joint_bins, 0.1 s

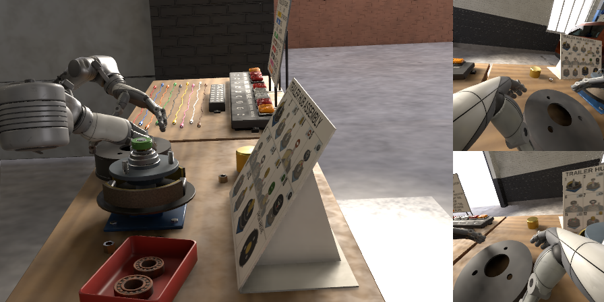R joints 94 28 -91 125 29 -67 153, 509 210 91, 1 67 -74, 100 -3 -2, 104, tips 7 -21 127, 25 124 128, 6 124 129, -12 125 124. L joints -1 64 24 126 91 -71 45, 509 401 91, 1 -67 -74, -100 -4 2, 104, tips 8 21 127, 25 -123 128, 7 -124 129, -12 -124 125. Torso joints 541. Base. Camera 789 -1104 487, -2 95 -30, 100 1 -4

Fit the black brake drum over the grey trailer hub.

126 128 127 126 126 131 126 255 128 128 128 128 128 128 128 128 128 128 128 128 126 126 127 129 126 129 128 255 128 128 128 128 128 128 128 128 128 128 128 128 128 128 128 128
